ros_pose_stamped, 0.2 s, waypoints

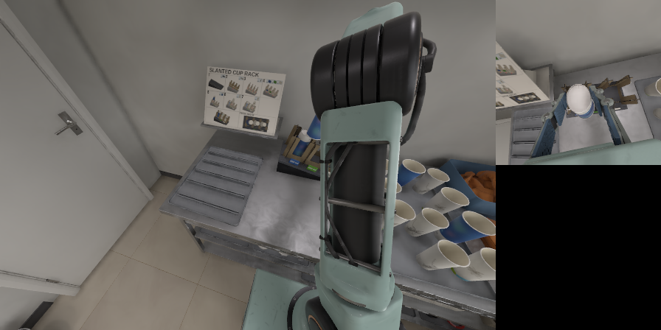R 700 33 1255, 50 13 -86, 9 -99 -9, 53. Base. Head 17 47. Camera -4 158 1570, 65 20 -73, 29 -96 0
pose: {position: {x: 0.6999, y: 0.0331, z: 1.2551}, orientation: {x: -0.963, y: -0.034, z: -0.260, w: 0.056}}
gripper: {position: 0.0529}
base: {forward: 0.0000, left: 0.0000, turn_left: 0.000}
head: {pan: 0.297, tilt: 0.819}

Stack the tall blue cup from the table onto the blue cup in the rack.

pose: {position: {x: 0.7168, y: 0.0393, z: 1.2501}, orientation: {x: -0.945, y: 0.023, z: -0.314, w: 0.092}}
gripper: {position: 0.0519}
base: {forward: -0.0002, left: 0.0001, turn_left: 0.000}
